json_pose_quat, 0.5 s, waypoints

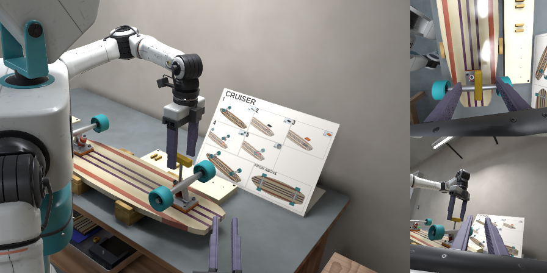R 449 -179 190, 28 88 37, 95 -30 0, 30. L 428 114 191, 0 0 -100, 76 65 0, 81. Base. Camera 151 -827 748, 30 84 -44, 95 -30 8
{"right": {"position": [0.449, -0.179, 0.190], "rotation": [0.491, -0.452, -0.329, -0.668], "gripper": 0.030}, "left": {"position": [0.428, 0.114, 0.191], "rotation": [0.001, 0.416, 0.909, -0.002], "gripper": 0.081}, "base": [0.000, 0.000, 0.000]}

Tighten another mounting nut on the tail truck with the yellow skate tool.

{"right": {"rotation": [0.491, -0.452, -0.329, -0.669]}, "left": {"position": [0.427, 0.114, 0.191], "rotation": [0.002, -0.076, 0.997, 0.000]}}
